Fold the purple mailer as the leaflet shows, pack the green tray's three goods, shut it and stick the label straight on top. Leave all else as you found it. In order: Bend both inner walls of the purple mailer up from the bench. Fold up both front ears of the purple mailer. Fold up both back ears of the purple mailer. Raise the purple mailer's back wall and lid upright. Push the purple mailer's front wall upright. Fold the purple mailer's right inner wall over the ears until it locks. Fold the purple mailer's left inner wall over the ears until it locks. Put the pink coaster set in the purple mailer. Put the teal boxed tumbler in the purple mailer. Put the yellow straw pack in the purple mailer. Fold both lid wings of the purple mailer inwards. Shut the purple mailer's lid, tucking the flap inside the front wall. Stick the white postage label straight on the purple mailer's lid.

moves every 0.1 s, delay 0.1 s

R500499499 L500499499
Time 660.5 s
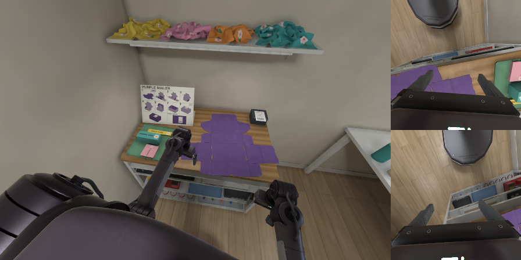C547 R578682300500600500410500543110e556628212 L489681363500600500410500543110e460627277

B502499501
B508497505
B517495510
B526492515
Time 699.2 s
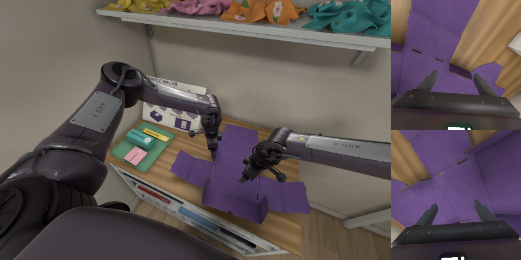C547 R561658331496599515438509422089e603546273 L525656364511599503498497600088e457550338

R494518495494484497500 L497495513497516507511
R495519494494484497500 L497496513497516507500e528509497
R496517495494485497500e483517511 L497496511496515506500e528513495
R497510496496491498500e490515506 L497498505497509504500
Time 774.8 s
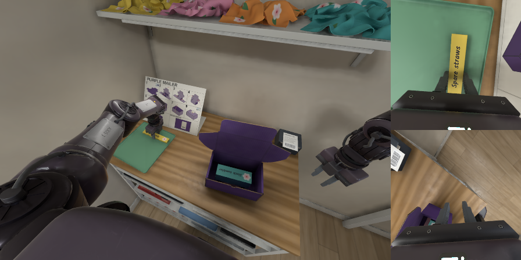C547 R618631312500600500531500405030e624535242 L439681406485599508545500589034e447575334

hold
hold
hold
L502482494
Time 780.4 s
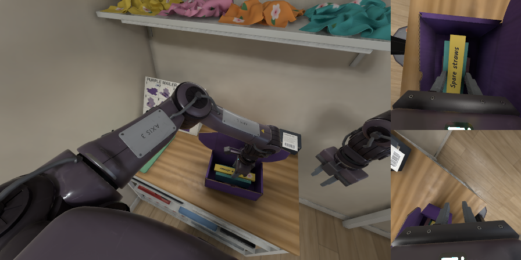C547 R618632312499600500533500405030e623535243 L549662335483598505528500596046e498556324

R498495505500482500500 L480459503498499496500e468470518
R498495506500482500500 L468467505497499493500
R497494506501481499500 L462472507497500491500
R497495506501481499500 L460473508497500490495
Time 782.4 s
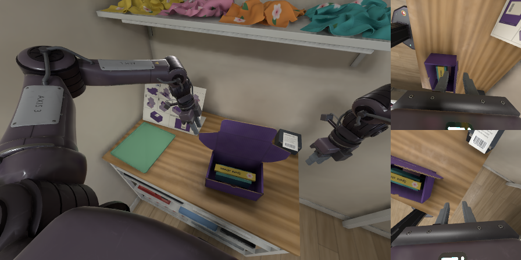C547 R616624326497600503598503518030e617530253 L507625368532594489529502596035e426539331

R494500507504482504500
R494500507504483504503e501508503
R494500507504483503500e501509503
R494499506505483503500
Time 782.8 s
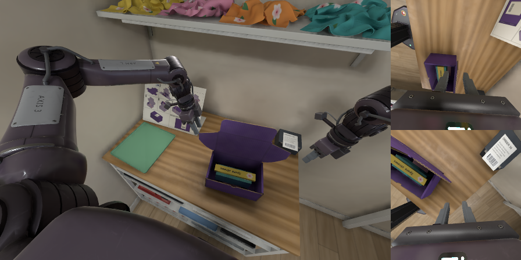C547 R613624330489599508588506548030e618532252 L507625368532594489528502596035e427539331

R493499506505482504500
R493500506504482504500
R493501507504483504500
R493500507504483504500e497509509
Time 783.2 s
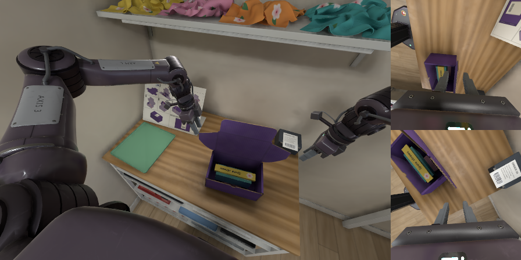C547 R610625334481598510571507570033e617533254 L507625368532594489528502596035e426539331

R493500506504483503500 L500499499
R493500506504483503500
R494499506505482503500
R493500506505482504503
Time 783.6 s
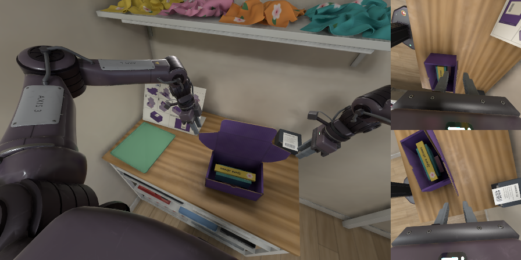C547 R607625337474596510552505585033e616534256 L507625368532594489528502596035e426539331

R493500506504483504500
R494500505504484503500
R496500502503490502500
R498500499501497501503
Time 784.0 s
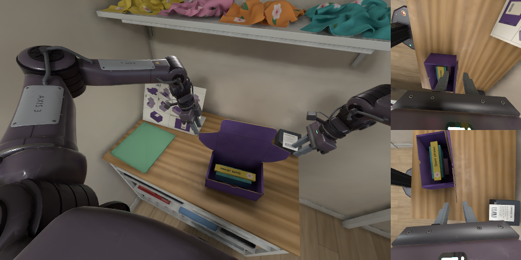C547 R605625340467594509529502596034e614535260 L507625368532594489528502596035e427539331

hold
R500499498
hold
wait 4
R499499497 L501499497
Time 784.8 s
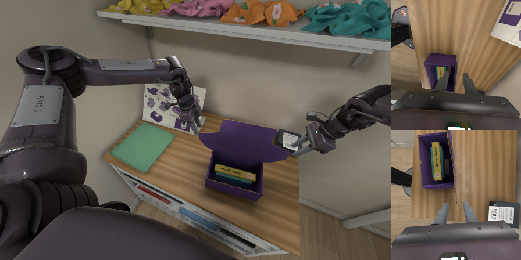C547 R605625340466594509528501596036e613535260 L507625368532594489528502596035e427539331

hold
hold
hold
R495509500500500500491 L504510498500499499493
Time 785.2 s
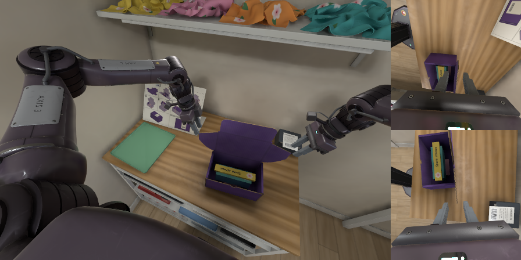C547 R604625340466594509529501596036e614535260 L507625368532594489528502596035e427539331

R492520501500500500484 L508521497501499499485e510507505
R491524501500499499500 L509525497
R492521501 L509521497
R495512499 L505512498
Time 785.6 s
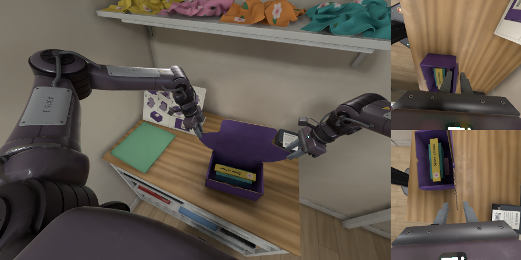C547 R601633341467594508528501596029e613538262 L511633367533594490528501596020e429541332

R498503498 L501503498
hold
R499499498500500500480 L500499498500500500480
hold
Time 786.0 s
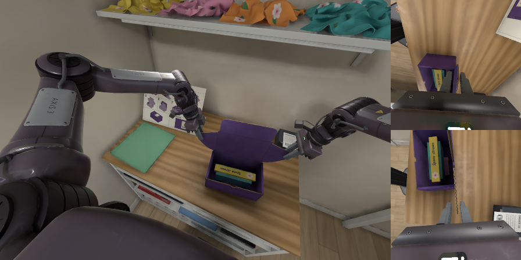C547 R600635341467594508528501596006e613540263 L512635367533594490528501596020e430542333

hold
L500499499
hold
R500500498
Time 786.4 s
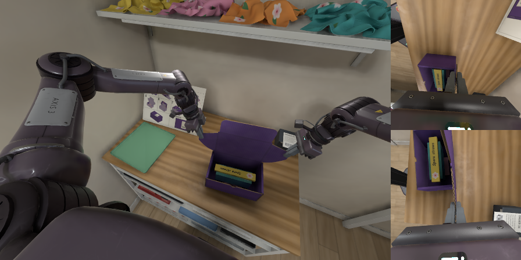C547 R600635341467594508528501596002e613540263 L512635367533594490528501596003e430542333

hold
hold
R498500494500508500500 L499498494500492500500
R496500489500516500500 L499498489500485500500
R494500487501518500500 L499498486500482500500
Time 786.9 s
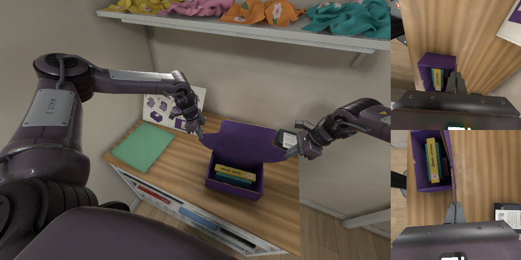C548 R600635339469594512539501592002e616540258 L511635365534594494516501599002e427543331

R494500488500518500500 L500499486500482500500
R493500489500518500500 L500499488500482500500
R492499490500518500500 L501499488499482500500
R492499491500518500500 L502499488499482500500e500501500
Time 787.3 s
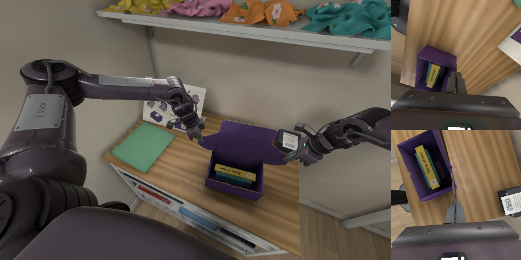C547 R598635335473594520560501580002e621542251 L511635361534594503492500600002e423545330

R491499491500518500500 L503499488499482500500e502500501
R491499491500518500500 L504499487500483500500e504501502
R490500491500517500500 L504499487500483500510e504500502
R490500492501517500500 L505499488500482500505
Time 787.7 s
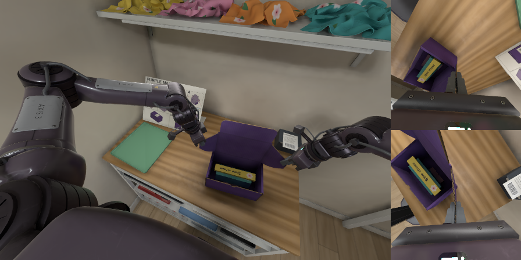C547 R594635332480594526580501560002e625544245 L512636356532594512465500593002e421546330

R489500493501517500500 L506499488500482500506
R489500494501517500500 L506499489500483500500
R489500494501517500500 L507500489500484499509
R488500494501518500500 L507501488500486500500
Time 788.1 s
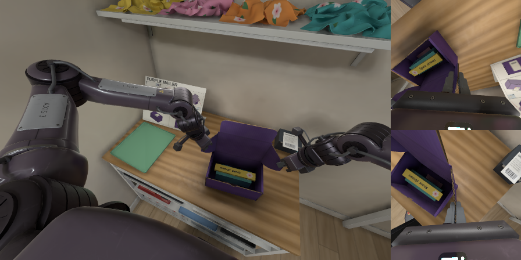C547 R589635329488594532593500536002e626545242 L515635351528594521440500580009e424546331

R488500495501518500500 L509501488500489500514
R488500497501517500500 L511501489500493499500
R487500497501517500500e495499512 L511501489500497499507
R487501497502517500500 L512501490500499500500
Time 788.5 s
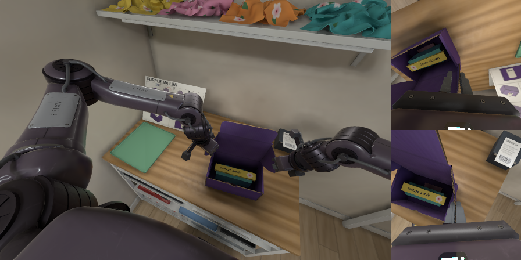C547 R584635327499593537600499505002e625546244 L520636346525593525429500570026e432546334

R487501497502517500500 L512501490500499500507
R487502497503517500500 L512501489501499499500
R487503497505516500500 L511502488501500498507
R487504496506515500500 L509503488501500498500e512501503
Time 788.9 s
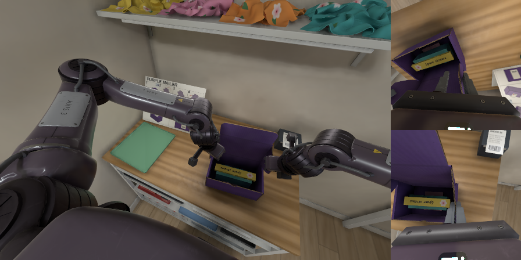C547 R579637326510591541598500478002e623548249 L525637342526593527428500569040e438547336

R487505496507513500500 L507505488502500498500
R490509494511508498500 L503508488503500497500
R493513491515503496500 L500511488504500496500
R495515489517499495500 L497513489504500496500
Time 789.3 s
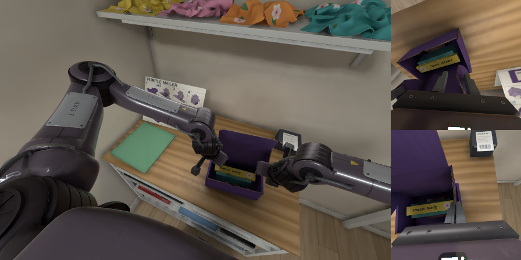C547 R575640325518584552594502465002e622551252 L527640338528591530428500569040e441549336

R496516489516498495500e506510489 L496513490504501496500
R497514490514498495500e500497499 L497512491504501496500
R497513492511498496500e492485515 L497511494503500496500
R499511494509498497500e487482523 L497509495502500497500
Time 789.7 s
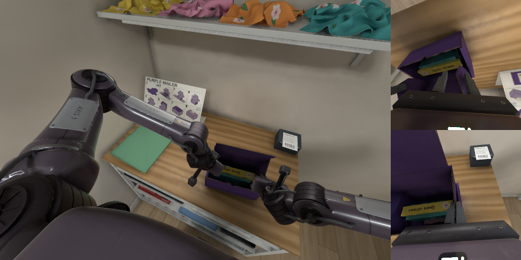C547 R574646321523567571594503467002e623555249 L526646334534587535428500569040e438553337

R501506496505499498500 L498505497
hold
hold
hold
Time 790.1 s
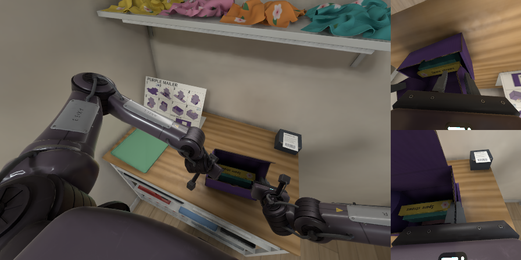C547 R574648320524561575595503468002e620549256 L525648333535586536428500569040e437555336

hold
hold
L494491486
L488482476501501500500e497491499
L483474488501506503500
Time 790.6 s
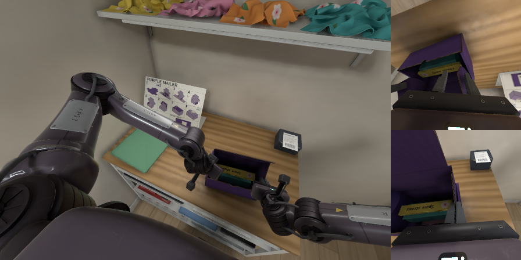C547 R574648320524561575595503468002e620549256 L524647331535586536428500569040e437555336

L479469506501511506500
L476466519501513508500
L475466524501515510500
L479466526501516510500
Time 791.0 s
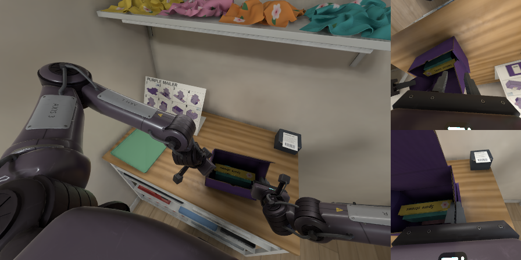C547 R574648320524561575595503468002e620549256 L514632333533589532441493581040e422544330

L485466528501516509526
L496467530501515509500e502482497
L506469531501515510540e517478505
L515471531502516510540e528478509
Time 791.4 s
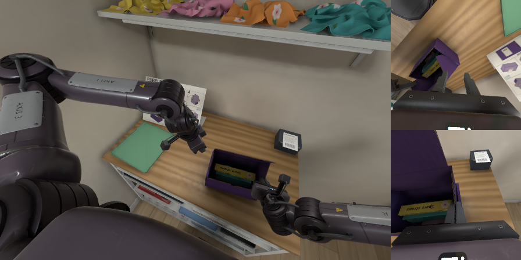C547 R575648320524561575595503468002e620549256 L510619345528592527461486591040e418539327

L521473528502516510540
L527478518501515509540
L533485507501515509539e548477507
L538493495502515509500e556475503
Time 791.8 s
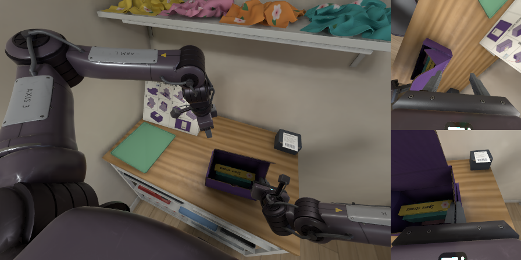C547 R574648320524561575595503468002e620549256 L518608357520595522487480597075e432530331

L543498486502515509500e560482501
L545501481502516509500e561490499
L544503480501515509500e560489492
L533506480501512507500e549489488
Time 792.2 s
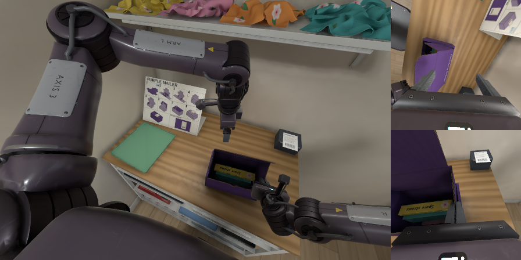C547 R574648320524561575595503468002e619549256 L539606351510597520517478596100e464520330

L520509480501508504500e532495491
L506513481500504502500
L497516483500501500493
L493518483
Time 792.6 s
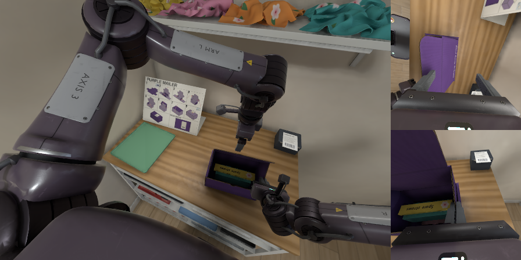C547 R574648320523561575595503468002e619549256 L546610344506598520528479594100e472519328

L493520483500500500477
R500500499499500500500 L493525483
L494529485501500500476
L496532490
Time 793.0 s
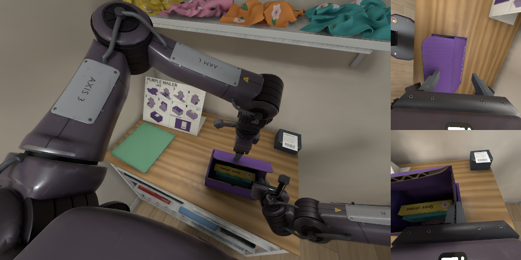C547 R574648320524561576595503468002e619549257 L544620336506598519528480594070e473524330

L498531497501500499489
L500528505e507514503
R499500499 L502522513
L501514510
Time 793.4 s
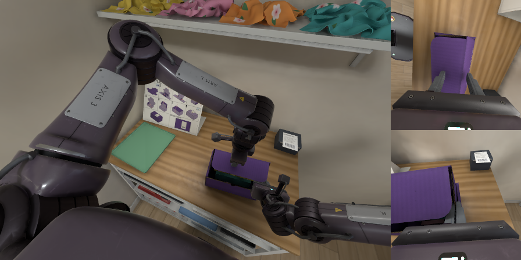C547 R574648320524561576595503468002e619549257 L544631335506598519528480594052e475529331

hold
hold
hold
hold
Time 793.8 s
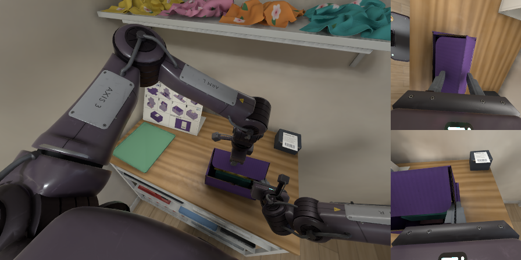C547 R575649320524561575595502468002e619549257 L545633337506598519528480594052e476530332

hold
hold
hold
hold
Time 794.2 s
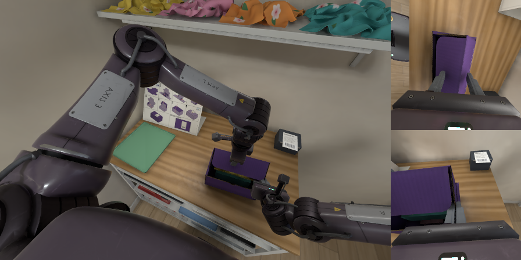C547 R575649320524561575595502468002e619549257 L545633337506598519528480594052e476530332

hold
R498498499500500501510
R498498499500500501507
hold
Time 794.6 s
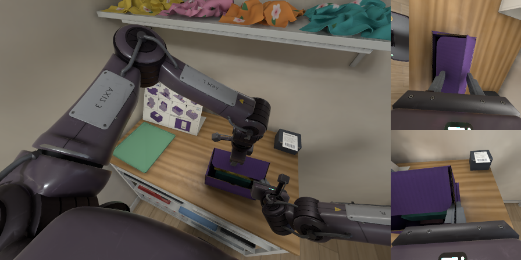C547 R574649320524561575595502468002e619550257 L545634337506598519528480594052e475530332

hold
R499499499500500501508
hold
hold
